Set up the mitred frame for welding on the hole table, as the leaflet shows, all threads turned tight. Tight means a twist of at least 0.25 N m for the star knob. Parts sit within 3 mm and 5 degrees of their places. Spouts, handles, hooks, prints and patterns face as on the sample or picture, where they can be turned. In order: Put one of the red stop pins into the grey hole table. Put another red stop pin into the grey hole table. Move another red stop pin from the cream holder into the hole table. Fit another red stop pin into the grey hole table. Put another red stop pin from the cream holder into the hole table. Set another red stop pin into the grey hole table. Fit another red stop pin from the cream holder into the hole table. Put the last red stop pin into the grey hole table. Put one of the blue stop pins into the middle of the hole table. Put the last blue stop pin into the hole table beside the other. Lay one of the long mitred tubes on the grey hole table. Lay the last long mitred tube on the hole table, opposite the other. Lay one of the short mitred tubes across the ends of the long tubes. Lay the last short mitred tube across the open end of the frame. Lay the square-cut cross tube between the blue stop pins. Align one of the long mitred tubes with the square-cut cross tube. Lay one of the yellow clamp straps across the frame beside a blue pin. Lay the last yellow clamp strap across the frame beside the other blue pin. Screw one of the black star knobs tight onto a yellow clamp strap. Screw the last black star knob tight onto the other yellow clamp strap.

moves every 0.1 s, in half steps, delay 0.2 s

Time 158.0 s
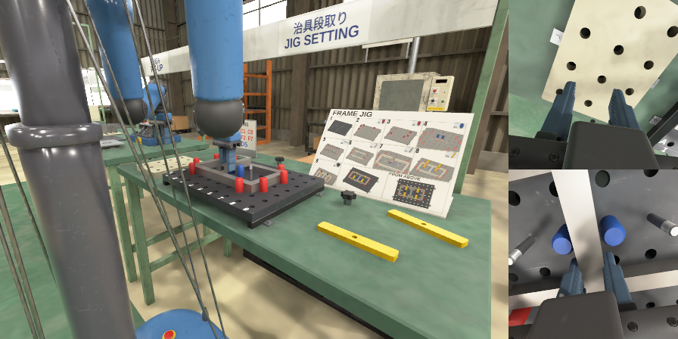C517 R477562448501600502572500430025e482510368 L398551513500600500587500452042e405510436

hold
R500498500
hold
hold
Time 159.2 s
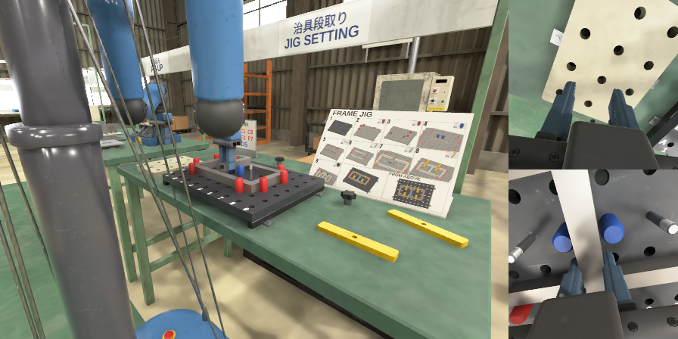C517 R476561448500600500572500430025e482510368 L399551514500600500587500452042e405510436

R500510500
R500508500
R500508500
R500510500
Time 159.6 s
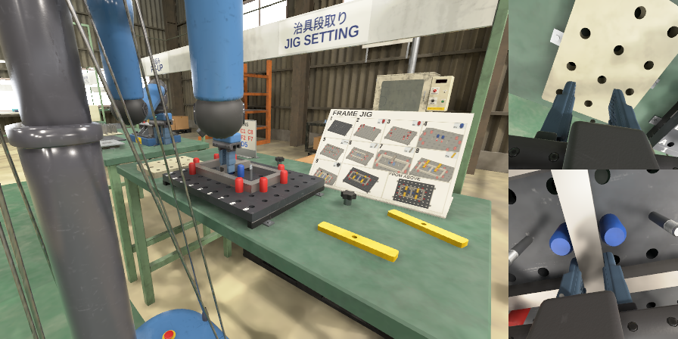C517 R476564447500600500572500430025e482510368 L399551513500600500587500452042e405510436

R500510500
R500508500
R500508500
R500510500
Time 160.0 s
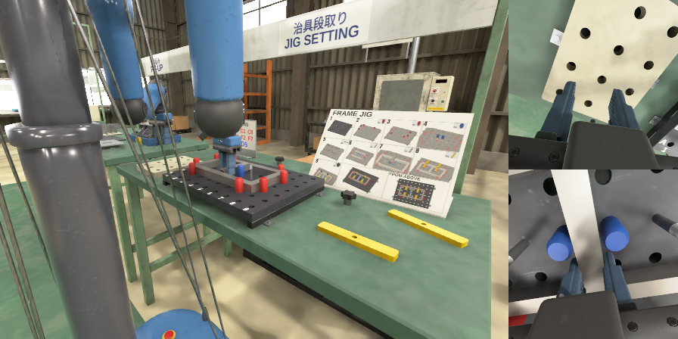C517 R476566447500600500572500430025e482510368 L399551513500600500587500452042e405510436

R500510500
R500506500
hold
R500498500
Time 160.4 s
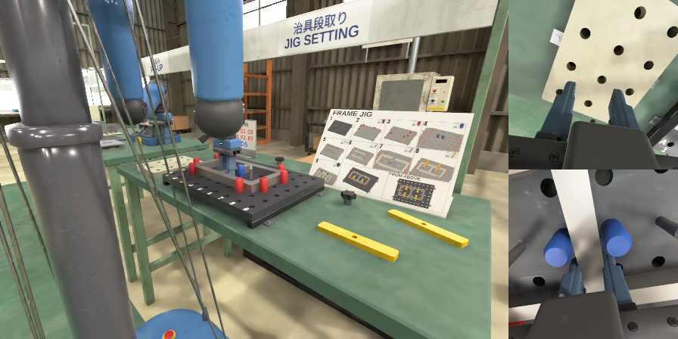C517 R476568448500600500572500430025e482510368 L399551513500600500587500452042e405510436

hold
R500498500
hold
hold
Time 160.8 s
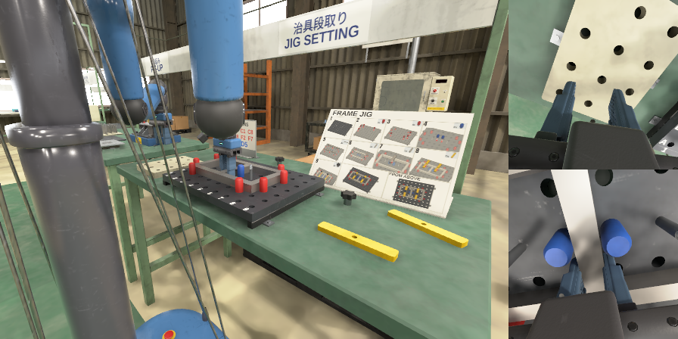C517 R477568448500600500572500430025e482510368 L399551513500600500587500452042e405510436

hold
R499500499500500500521
hold
hold
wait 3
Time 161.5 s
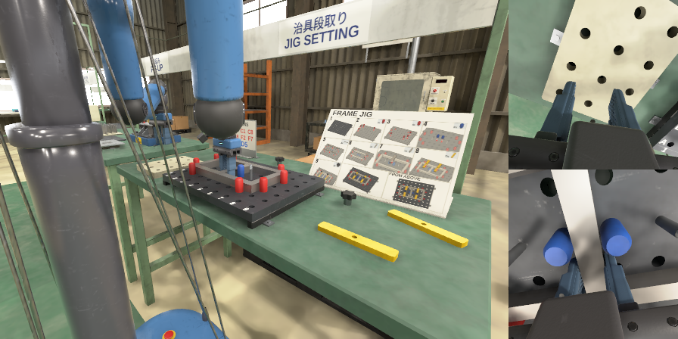C517 R476568447500600500572500430035e482510368 L399551513500600500587500452042e405510436

R500498500
R500486500
R501470499
R506456494500502500500
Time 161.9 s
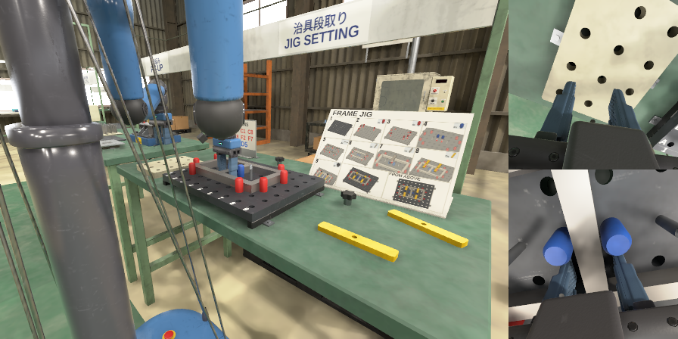C517 R476568447500600500572500430046e482510368 L398551513500600500587500452042e405510436

R514450485500508500500
R537458461500522500500
R562470435500536500500
R577482419500546500500
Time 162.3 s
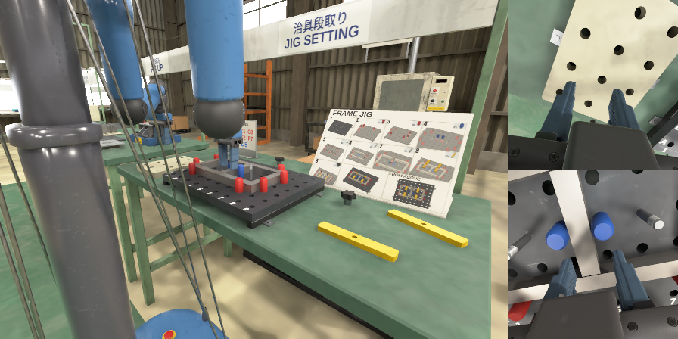C517 R479558445500600500568501427046e483510367 L398551514500600500587500452042e405510436

R582492410500550500500
R585498407500552500500
R588500407499552499500
R587500409499552499500
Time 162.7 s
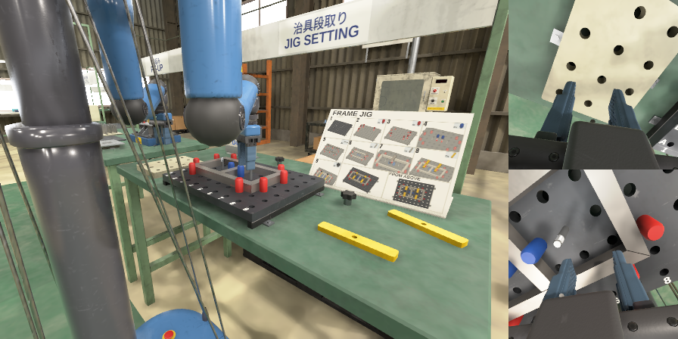C517 R496555427499600501539501408046e483510351 L399551513500600500587500452042e405510436

R587502409499552499500
R588502407499552499500
R587502409499550499500
R585502407497550497500
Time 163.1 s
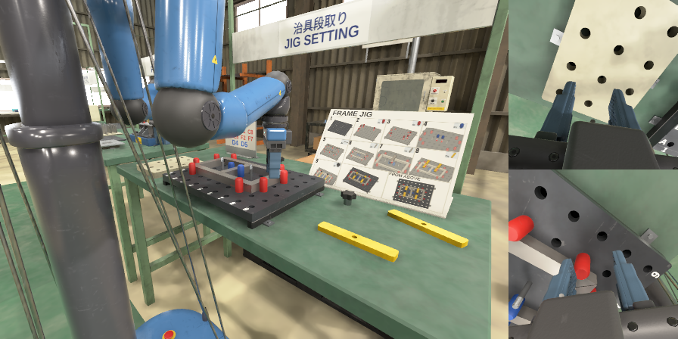C517 R515554407499600501501501400046e474509340 L398551513500600500587500452042e405510436

R588500407497552497500
R588502407499552499500
R588508407499552499500
R585522410499550499500
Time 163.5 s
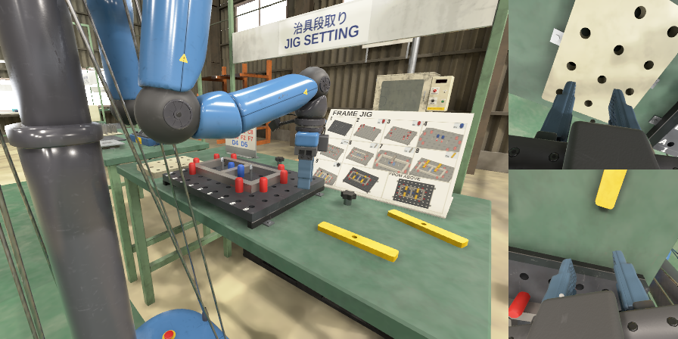C517 R533554387499600501463501407046e466508345 L398551513500600500587500452042e405510436

R580538416499546499500
R562556435497536497500
R540566458497522497500
R519558480499510499500
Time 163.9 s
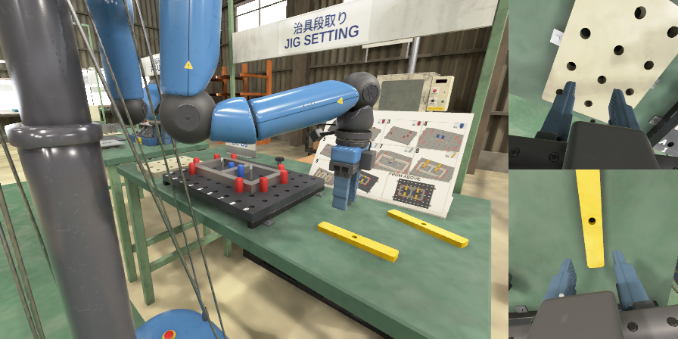C517 R551561369500600502433501426046e471510354 L399551513500600500587500452042e405510436

R507542493
R501522499
hold
hold
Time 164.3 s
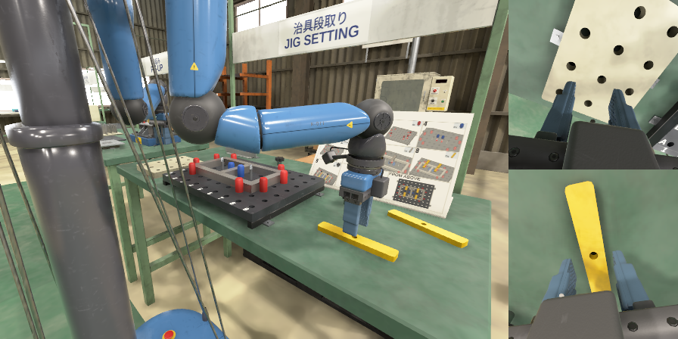C517 R554572365500600501428501431046e475510356 L399551513500600500587500452042e405510436

R500486500500500500496
R499470501
R496448507500494500500
R491432516500484500500
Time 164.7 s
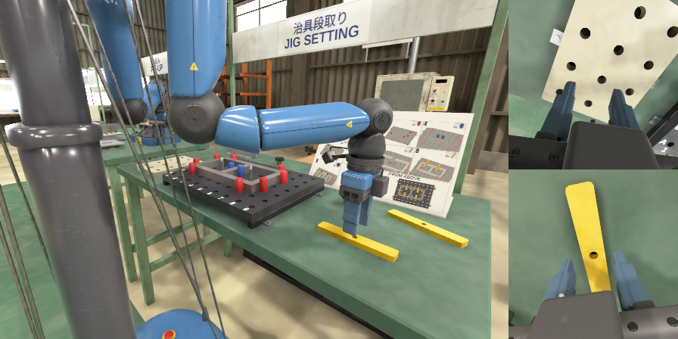C517 R554570365501600501428501431046e475510356 L399551513500600500587500452042e405510436

R477440542499460501500
R464460567499438501500
R457480583500424500500
R453494588500418500500
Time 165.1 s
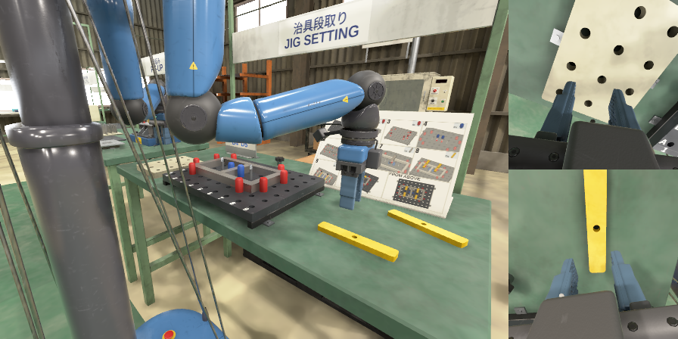C517 R551557371501600500445501417042e473510355 L398551513500600500587500452042e405510436

R451500589501416501500
R453500588501416501500
R453500588501418501500
R454500589501418501500
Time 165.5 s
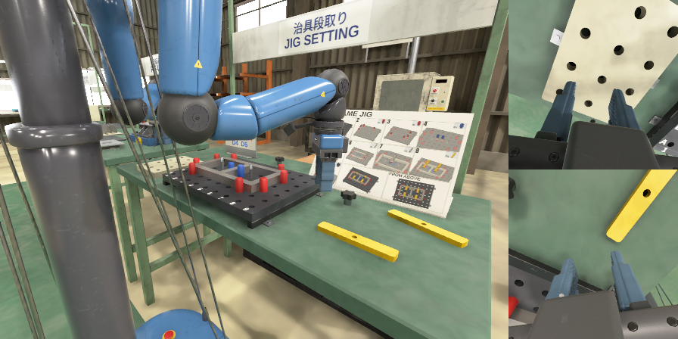C517 R540556390501600500503500400042e472510350 L398551513500600500587500452042e405510436

R453502590501416501500
R451502589500416500500
R451500589500416500500
R453500590501416501500
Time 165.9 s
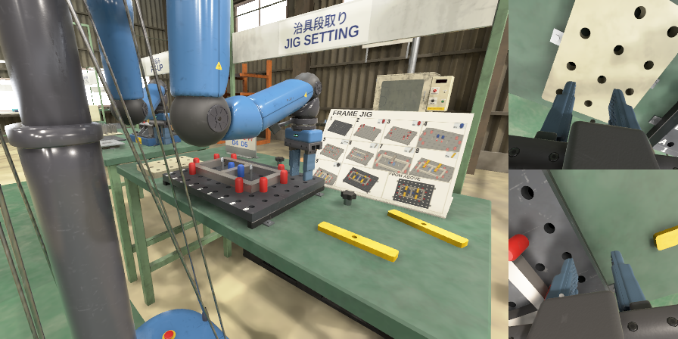C517 R530556409500600500561500421042e477510350 L399551513500600500587500452042e405510436

R453500590501416501500
R453502590500416500500
R453502590500416500500
R454500589500418503500
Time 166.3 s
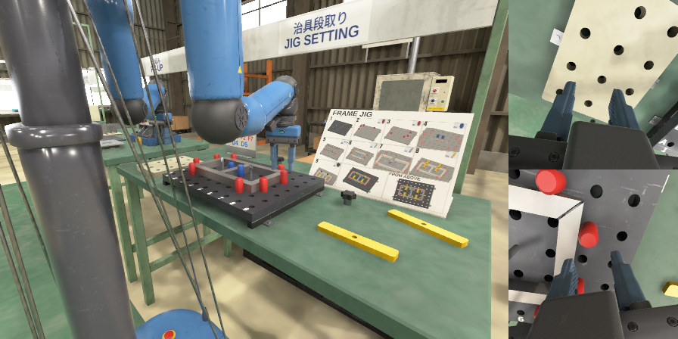C517 R520556429501600500596499472042e484510357 L399551513500600500587500452042e405510436

R453500588500418503500
R453500588500418500500
R457504580500426500500
R464508567501436501500
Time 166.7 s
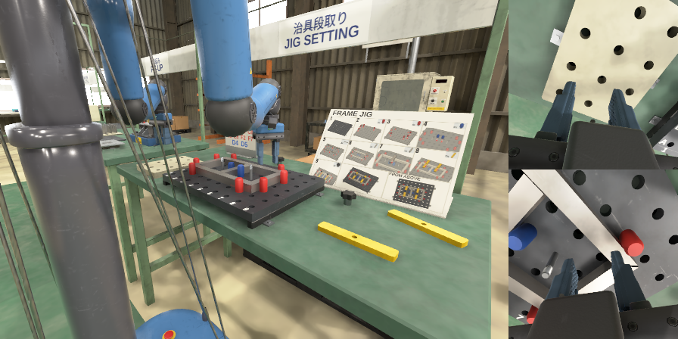C517 R510556448500600499594500534042e488509371 L399551513500600500587500452042e405510436

R474512547501454501500
R485514527501474501500
R495510511500488500500
hold
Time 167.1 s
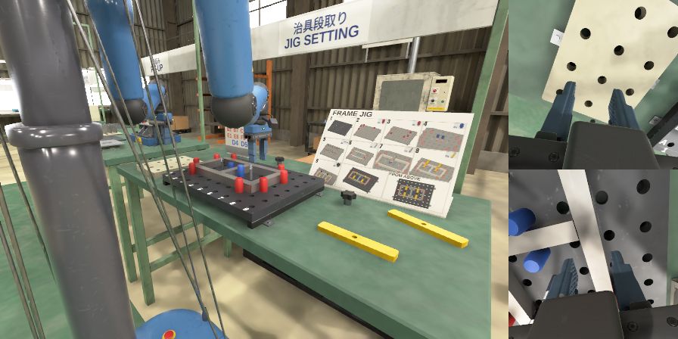C517 R503558461500600499572500570042e488507383 L398551514500600500587500452042e405510436

hold
hold
hold
R500510500503502500500
R499522499
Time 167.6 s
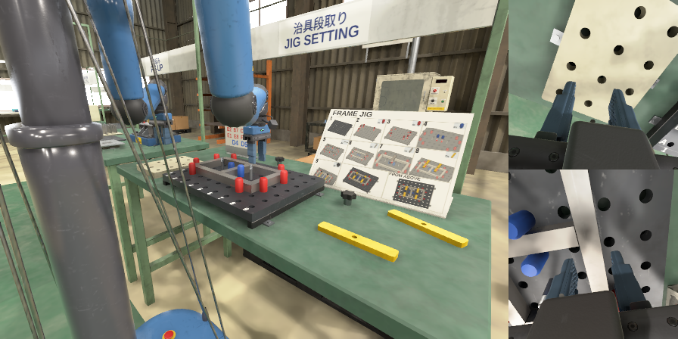C517 R502559462500600499569500572042e488506384 L398551513500600500587500452042e405510436

R499530499501500501500
R500532500
R500528500
R500522500
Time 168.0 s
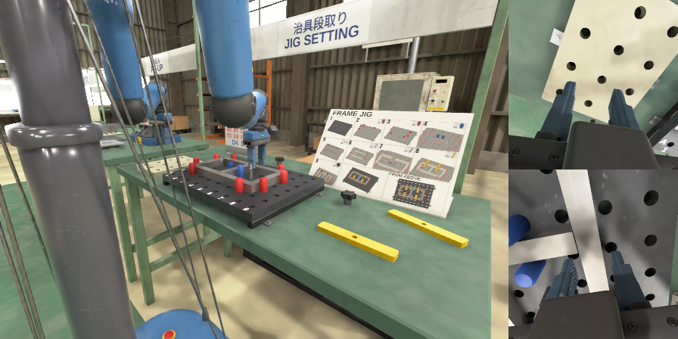C517 R502564462500600501570500572042e488506383 L398551513500600500587500452042e405510436

R500512500
hold
hold
hold
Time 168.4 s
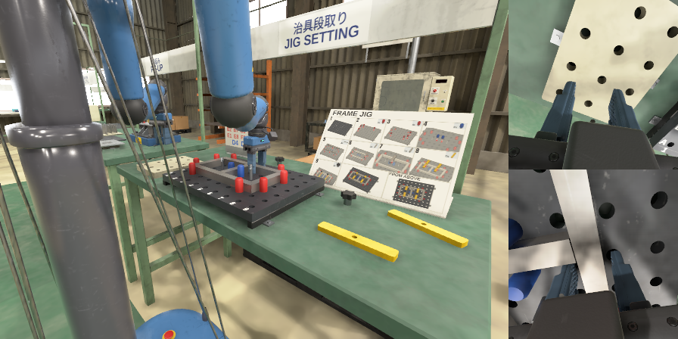C517 R502568462500600501570500572042e488506383 L398551513500600500587500452042e405510436

R500498500500500500460
R500500500500500500460
R499500501500500500460
hold
R500498500500500500468
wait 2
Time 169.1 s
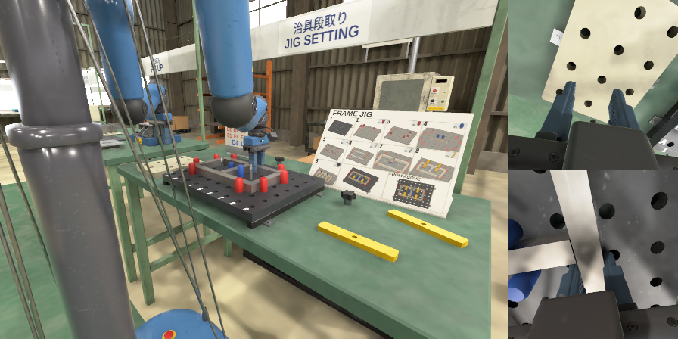C517 R502568462500600501570500572025e488506383 L399551513500600500587500452042e405510436

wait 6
R501498499
R503498497
R504498496
hold
hold
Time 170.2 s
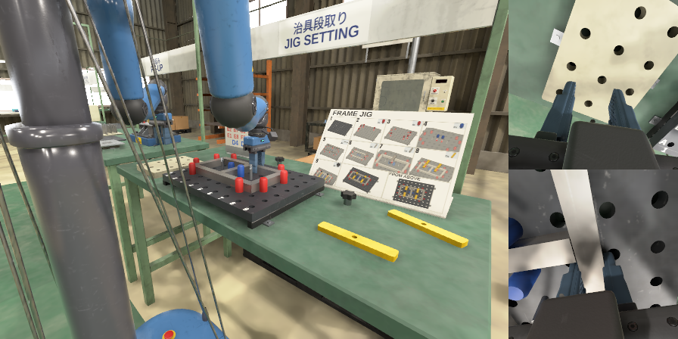C517 R502568462500600501570500572025e488506383 L398551514500600500587500452042e405510436

hold
hold
hold
R501498499
hold
hold
R500498500500500500521
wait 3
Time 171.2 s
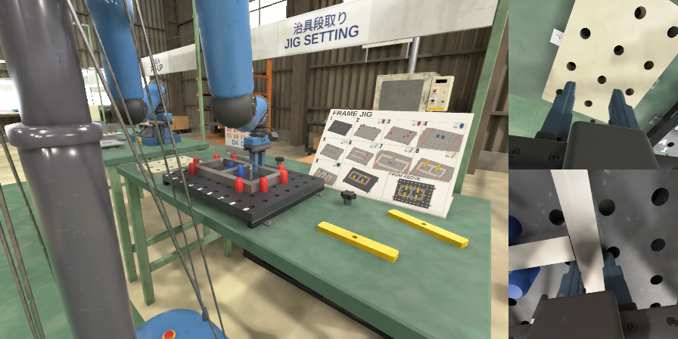C517 R503568461500600500570500572025e488507383 L399551513500600500587500452042e405510436

hold
hold
R501498499
R501486499
R500470497500502500500
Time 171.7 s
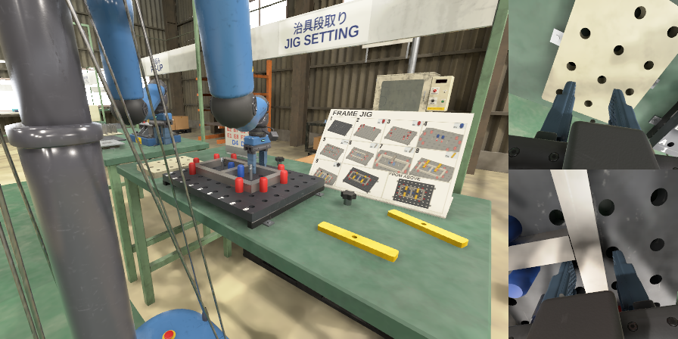C517 R503568462500600501570500572046e488507383 L399551513500600500587500452042e405510436

R503454494500506500500
R508446483500516500500
R521454457500540500500
R536470433500562500500
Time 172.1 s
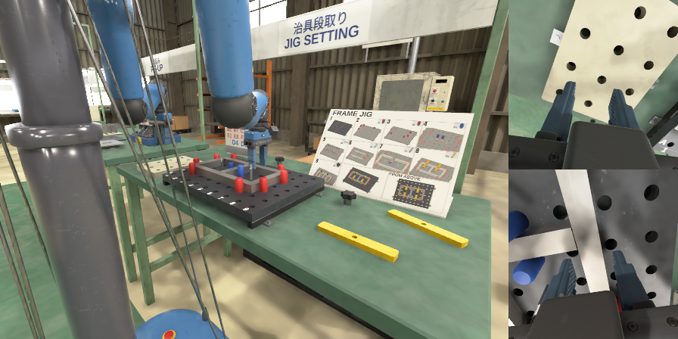C517 R503562461500600501571500570046e488507382 L399551513500600500587500452042e405510436

R544486418500576500500
R546496414500582500500
R544500413499582501500
R544500413497580500500
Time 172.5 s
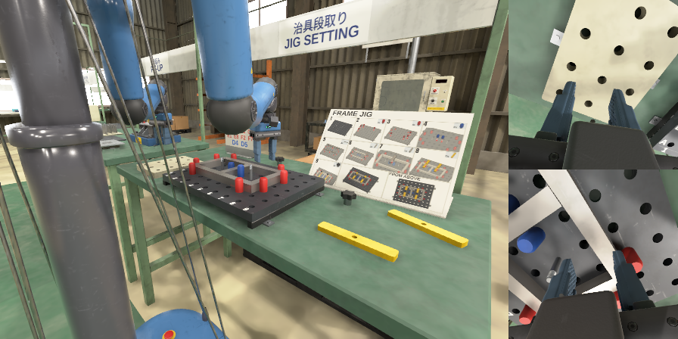C517 R510555448500600501594499535046e488509372 L398551514500600500587500452042e405510436

R546500414499580499500
R546500414500582500500
R546500414500582500500
R546500414497580500500
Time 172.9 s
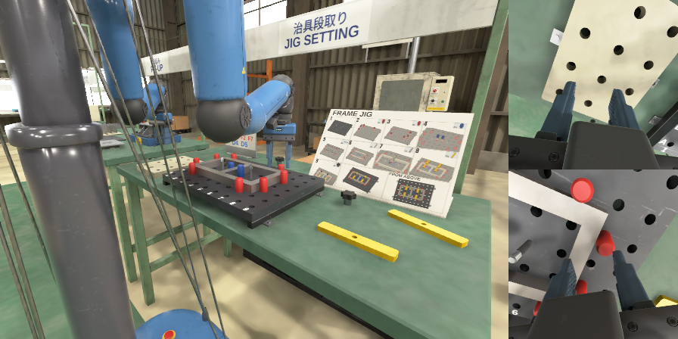C517 R520555429500600501597500474046e484510358 L399551513500600500587500452042e405510436

R546502414497580500500
R546502414499582499500
R547500415499582499500
R547500415500580500500
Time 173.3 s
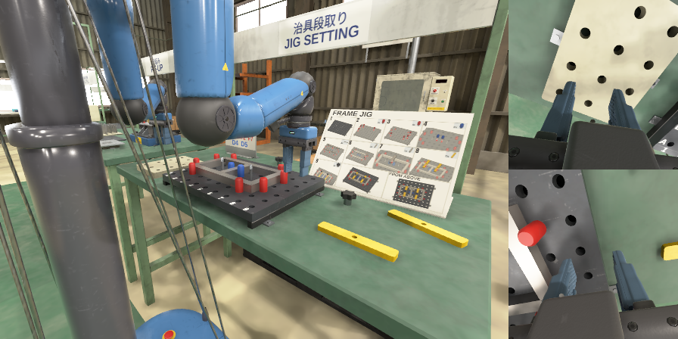C517 R530555410499600501563501422046e478510351 L398551513500600500587500452042e405510436

R546500414500580500500
R546500414499582499500
R547502415499582499500
R549506414497580500500
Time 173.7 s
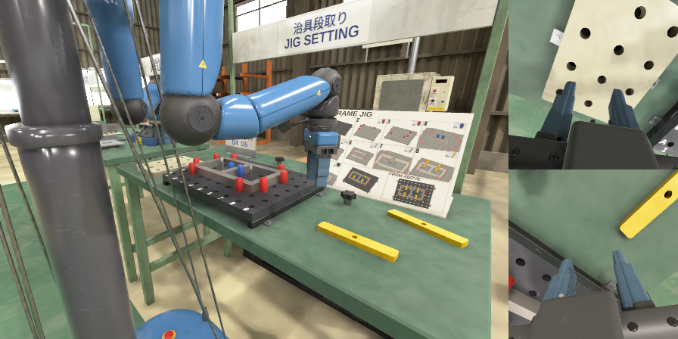C517 R540555391499600501506501400046e473510350 L398551513500600500587500452042e405510436

R547522418497576500500
R542542427499570499500
R530558448499548499500
R516566471499526499500
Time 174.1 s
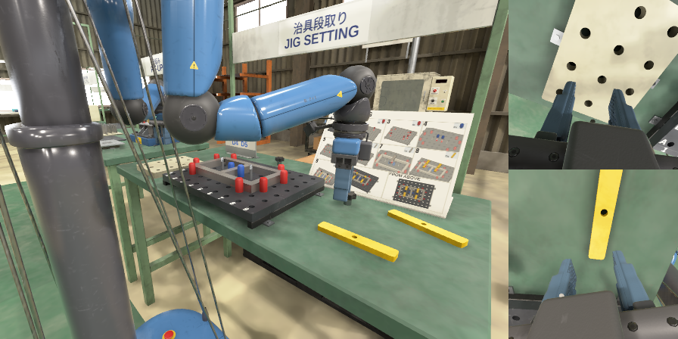C517 R550557372500600501447501415046e473510354 L398551513500600500587500452042e405510436

R508556488499510499500
R503538497
R500518500
R500504500500500500500
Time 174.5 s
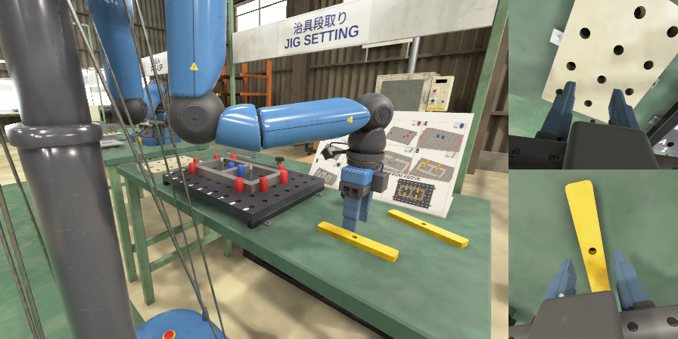C517 R554570365500600501428501431046e475510356 L399551513500600500587500452042e405510436

hold
hold
R500506500
R500514500
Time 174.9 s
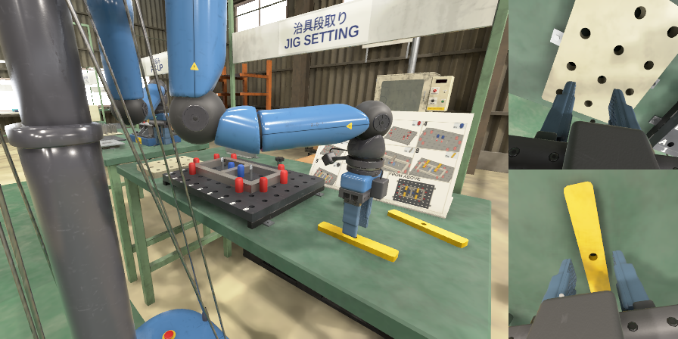C517 R554572365500600501428500431046e475510356 L398551513500600500587500452042e405510436

R500522500
R501524499
R500522500
R500516500
